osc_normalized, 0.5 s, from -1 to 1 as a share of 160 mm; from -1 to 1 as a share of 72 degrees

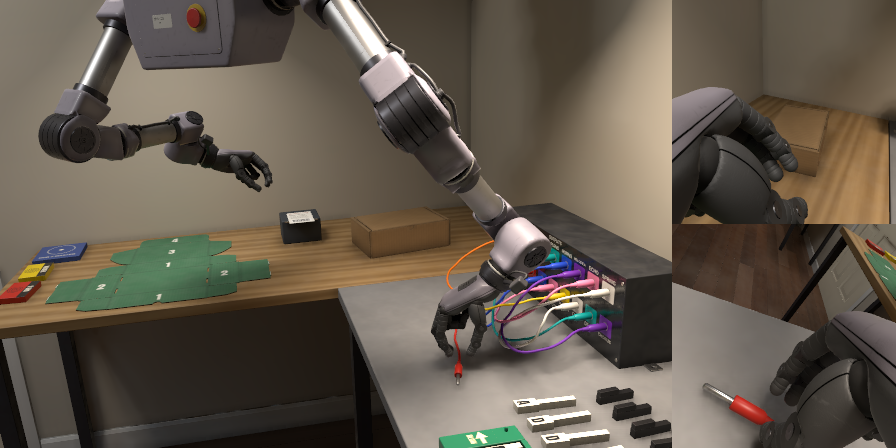R 36 -493 42, -9 -1 -100, -34 94 2, 23, tips 15 28 125, 22 66 126, 5 65 126, -11 40 66, -27 38 59. L 258 131 253, 11 -66 -75, -97 8 -21, 22, tips 15 -28 124, 22 -65 125, 5 -66 125, -11 -40 66, -27 -38 59. Base. Camera -904 -868 596, 79 53 -29, 54 -84 -6

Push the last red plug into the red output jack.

[-0.029, 0.002, -0.166, 0.002, 0.000, 0.010, 0.53, 0.000, 0.000, 0.000, 0.000, 0.000, 0.000, 0.000, 0.000, 0.000, 0.000, 0.000, 0.000, 0.000, 0.000, 0.000, 0.000, 0.000, 0.000, 0.000, 0.000, 0.000, 0.53, 0.000, 0.000, 0.000, 0.000, 0.000, 0.000, 0.000, 0.000, 0.000, 0.000, 0.000, 0.000, 0.000, 0.000, 0.000, 0.000, 0.000, 0.000]
